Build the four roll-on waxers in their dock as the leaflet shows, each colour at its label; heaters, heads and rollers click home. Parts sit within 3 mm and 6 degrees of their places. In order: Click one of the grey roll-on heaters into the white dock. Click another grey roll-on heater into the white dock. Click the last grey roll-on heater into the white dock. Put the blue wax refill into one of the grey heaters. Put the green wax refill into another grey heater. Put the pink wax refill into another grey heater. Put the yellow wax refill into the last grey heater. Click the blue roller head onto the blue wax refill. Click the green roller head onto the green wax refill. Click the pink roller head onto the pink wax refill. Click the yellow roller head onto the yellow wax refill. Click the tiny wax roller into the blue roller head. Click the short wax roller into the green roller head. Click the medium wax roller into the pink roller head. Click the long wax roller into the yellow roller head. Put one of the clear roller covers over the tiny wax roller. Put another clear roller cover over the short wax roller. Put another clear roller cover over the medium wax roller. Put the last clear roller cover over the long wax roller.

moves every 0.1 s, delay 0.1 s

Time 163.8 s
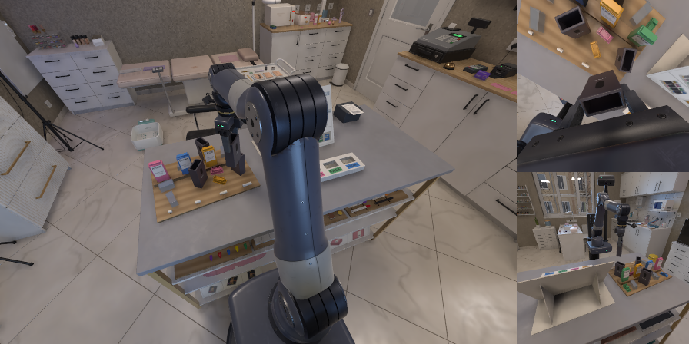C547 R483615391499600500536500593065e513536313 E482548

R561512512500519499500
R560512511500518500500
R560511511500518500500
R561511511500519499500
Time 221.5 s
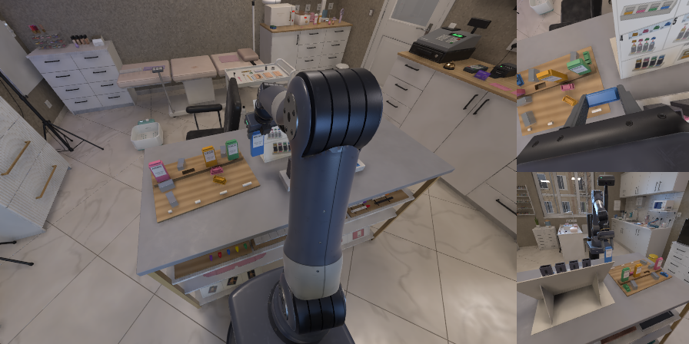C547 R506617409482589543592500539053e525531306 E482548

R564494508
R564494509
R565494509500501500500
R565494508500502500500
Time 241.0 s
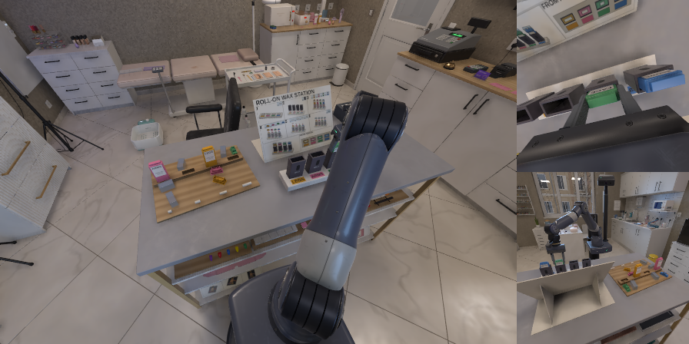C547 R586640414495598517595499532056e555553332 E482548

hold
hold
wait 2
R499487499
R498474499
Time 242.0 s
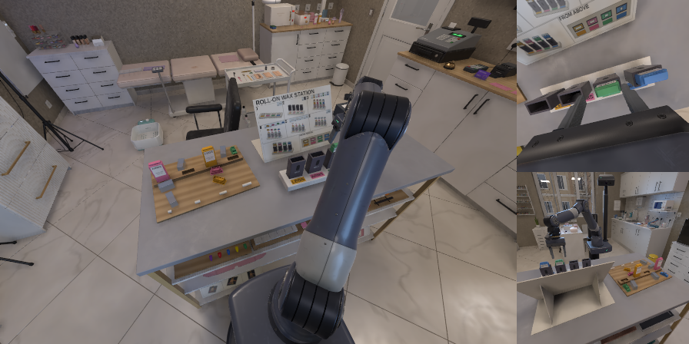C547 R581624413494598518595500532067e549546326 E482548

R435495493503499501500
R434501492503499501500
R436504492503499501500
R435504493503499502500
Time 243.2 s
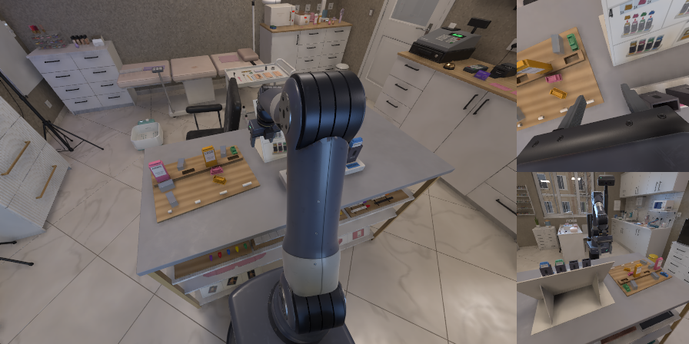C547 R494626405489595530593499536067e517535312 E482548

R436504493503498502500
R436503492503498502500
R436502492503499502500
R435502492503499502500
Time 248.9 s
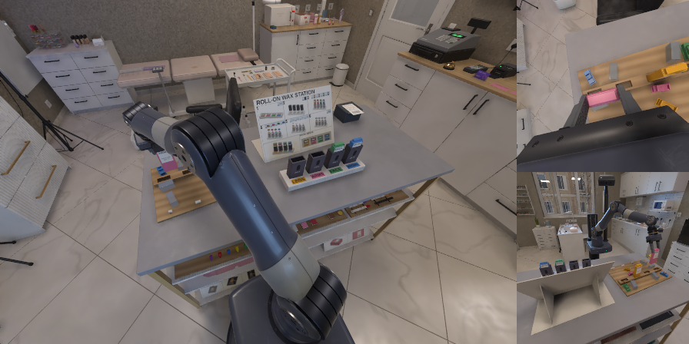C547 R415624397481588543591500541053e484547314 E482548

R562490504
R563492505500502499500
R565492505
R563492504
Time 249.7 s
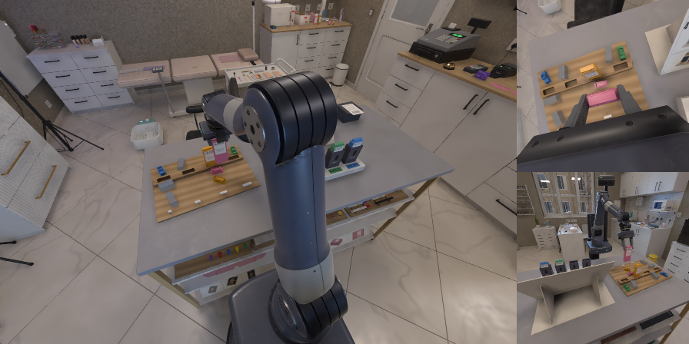C547 R472618401482588544593500538053e512532304 E482548

R564492504500501500500
R564492504500502500500
R562493504
R563493505500501499500
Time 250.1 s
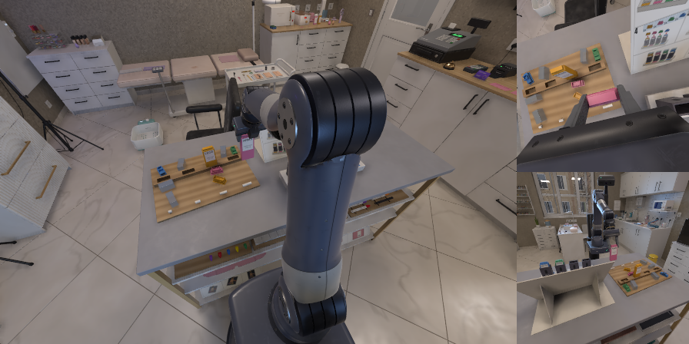C547 R496615402482588544593500536053e521529300 E482548

R563493505500502499500
R562493504
R563493504
R563493504500501500500
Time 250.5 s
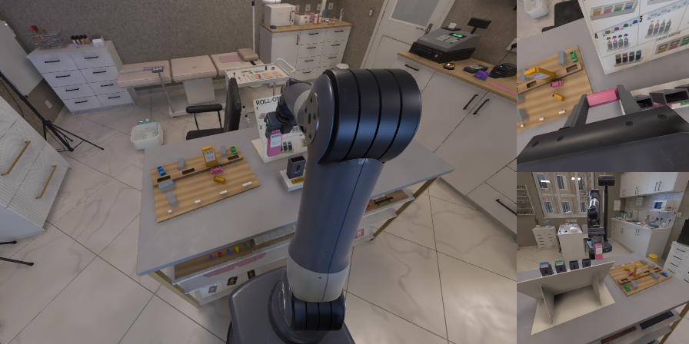C547 R523612404484588544594500535053e528529299 E482548

R563493505500502500500
R561494505
R556495504
R549497503500501499500
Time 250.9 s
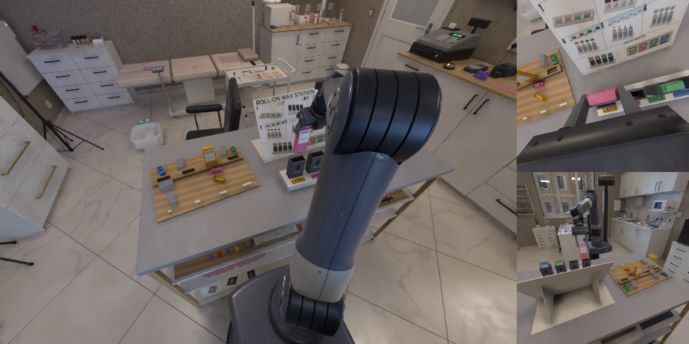C547 R549610406484588544594501533053e536531303 E482548

R541499503
R533502502
R519507501500501500500
R508510500
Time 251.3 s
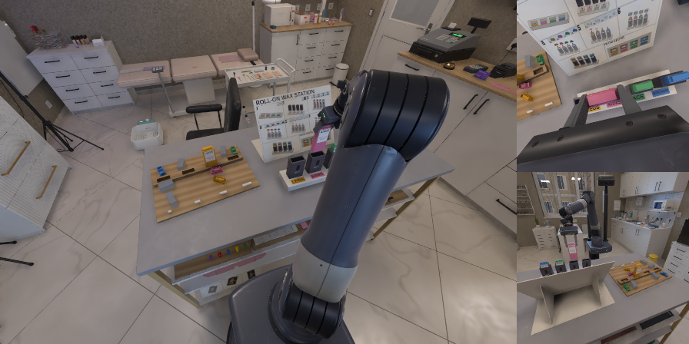C547 R563611407485588544595500532053e541533307 E482548

R502507499
R500502499
hold
hold
hold
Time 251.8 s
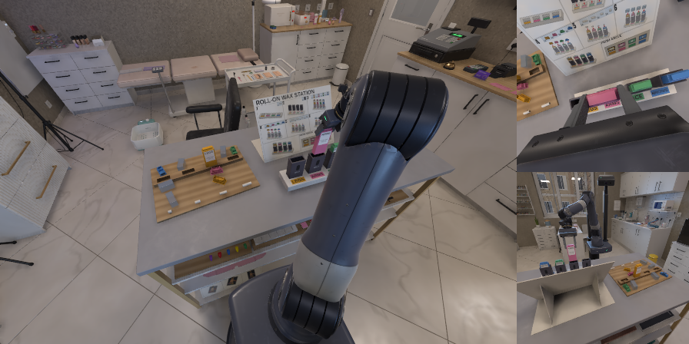C547 R564613407485588544595500532053e541533307 E482548

hold
R499499499
R498500499
hold
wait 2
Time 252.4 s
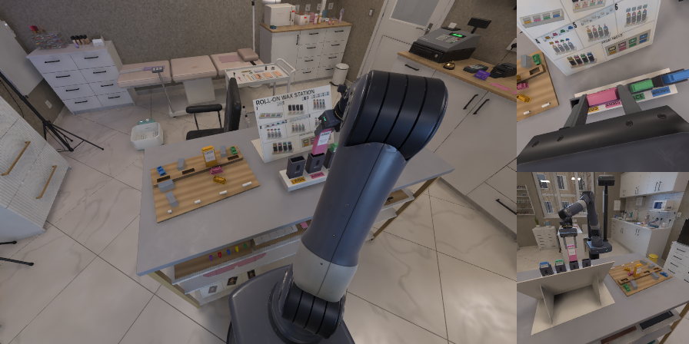C547 R563614407485588544595500532053e541533307 E482548

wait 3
R500501500
R501504501
R501506501
R501507500
R500507499
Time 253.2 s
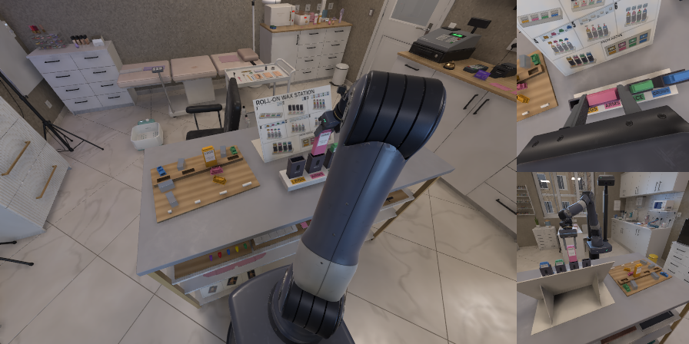C547 R564616408485588544595500532053e542534308 E482548

R500506499
R500503499
hold
hold
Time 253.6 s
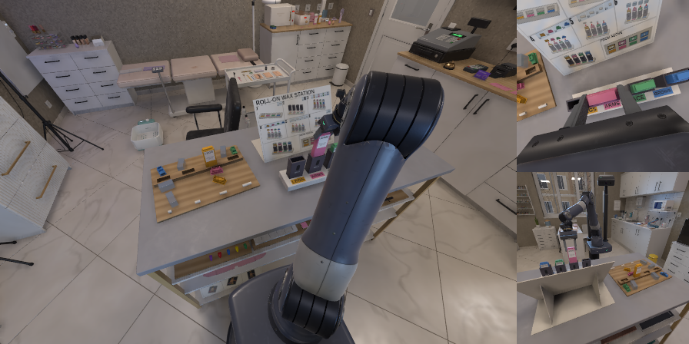C547 R564618408485588544595500532053e542534309 E482548

R500507499
R500516499
R500523500
R500525500
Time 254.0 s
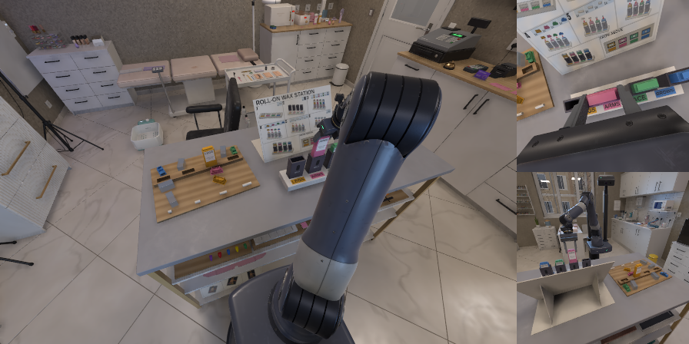C547 R564624408485588544595500532053e543535311 E482548

R500526500
R500524500
R500520500
R500516500
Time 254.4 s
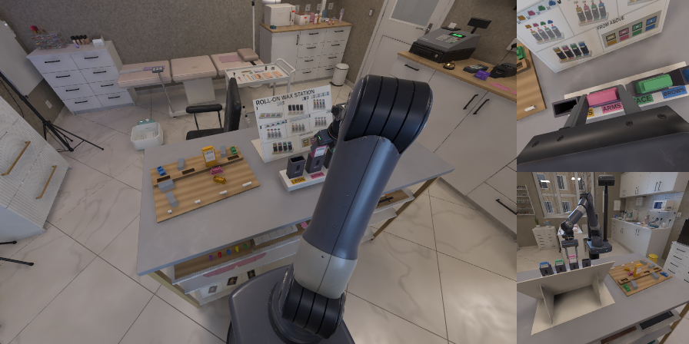C547 R564636408485589544595500532053e545538315 E482548

R500512500
R501508500
R501503500
hold
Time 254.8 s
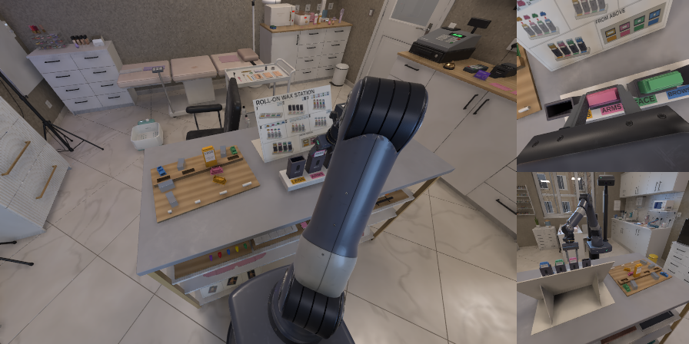C547 R564639407485588544595500532053e545539317 E482548

hold
R500499500
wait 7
R500500499500500500514
hold
hold
hold
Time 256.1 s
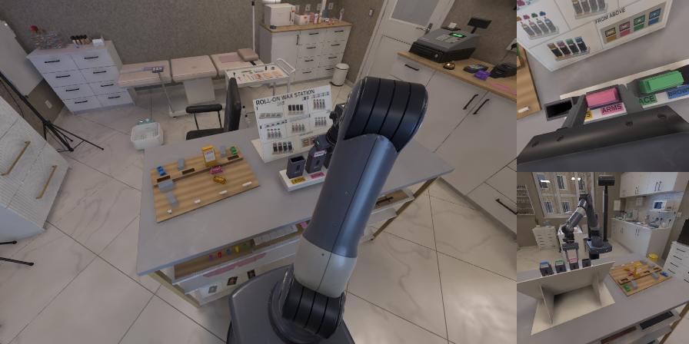C547 R564639407485589544595500532067e545539317 E482548

hold
hold
R500488500
R499475500
R492463500
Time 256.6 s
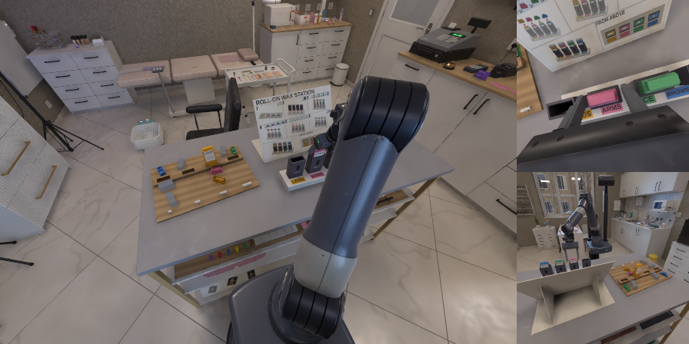C547 R563634408485588544595500532067e544537315 E482548

R481460500499499499500
R462470502498499499500
R445486504496499499500
R437499504495498499500
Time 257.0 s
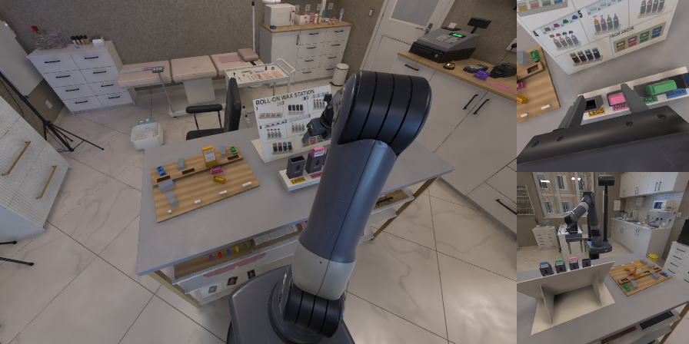C547 R545622409486591540594500533067e537534310 E482548

R437504504496498498500
R437507504496499498500
R437507504496499499500
R436507504495498499500
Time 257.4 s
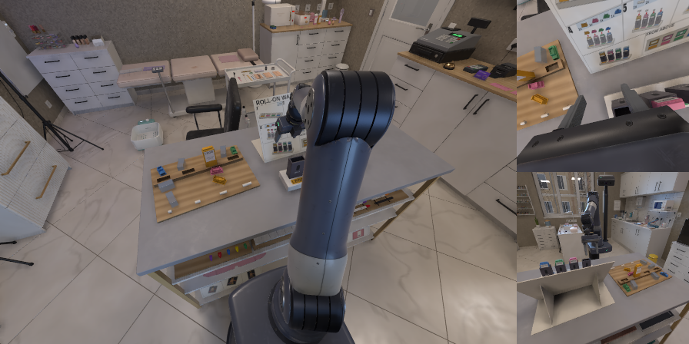C547 R521624411488593535594500535067e527534313 E482548

R437507504495498499500
R437507504496498499500
R437506504496498499500
R436506504496498498500
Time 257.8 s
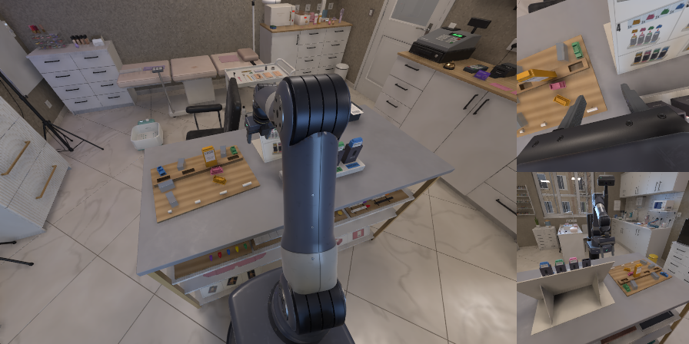C547 R490628414489596527593500538067e516539320 E482548

R437506504496499498500
R437506504495499499500
R439505504495498499500
R443505503496498499500
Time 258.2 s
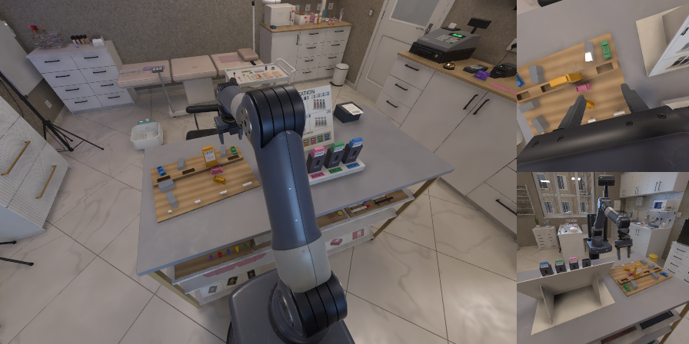C547 R462631416492598520592500540067e503548328 E482548

R448506502497499499500
R459508502498499499500
R469509502498499500500
R483511501
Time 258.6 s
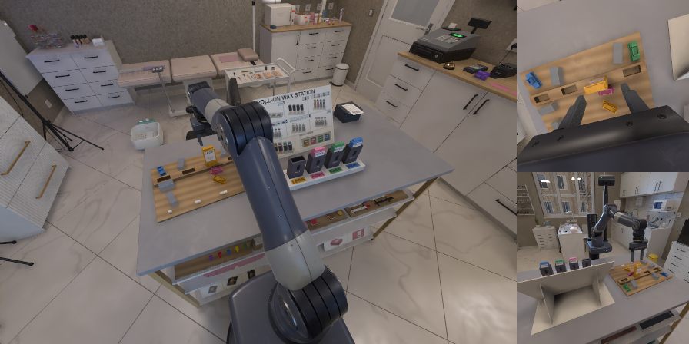C547 R447634417493598516591500541067e492560335 E482548

R494512500
R500507500
hold
hold
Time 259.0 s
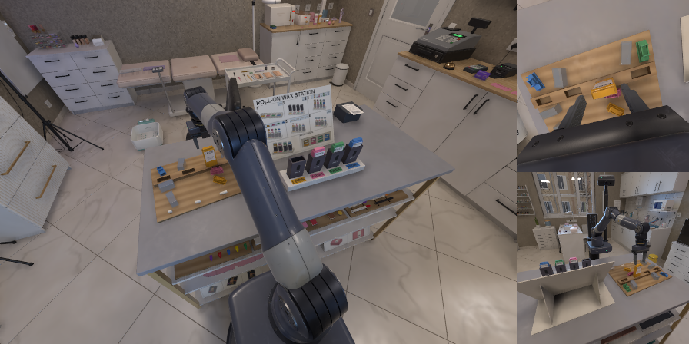C547 R445638417493598516591500541067e490562336 E482548

hold
hold
R502499499
R503499499
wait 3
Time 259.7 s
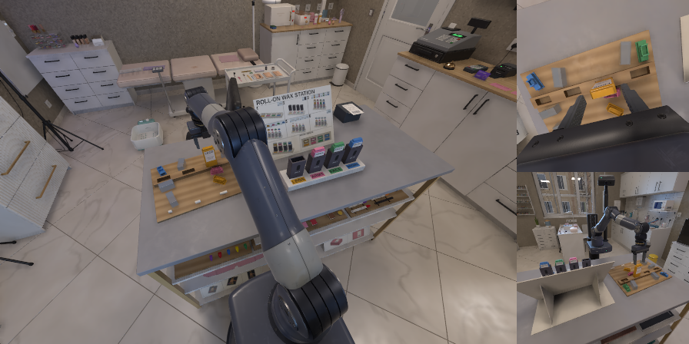C547 R445638417493598516591500541067e491561335 E482548

R501505499500499499500
R501513499
R501518499499499500500
R501518500
R501514500
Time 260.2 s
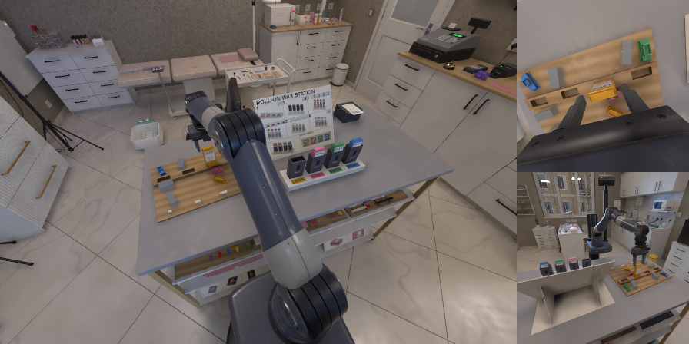C547 R445645417493599515591500542067e490564337 E482548

R501510499
R501505499
hold
hold
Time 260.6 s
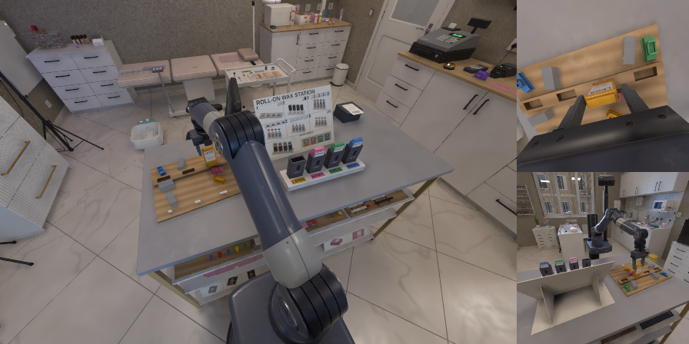C547 R445648417493599515591500542067e490565338 E482548

hold
R501499499500500500460
R501499499500500500460
R501499499500500500460
R501499499501500500460
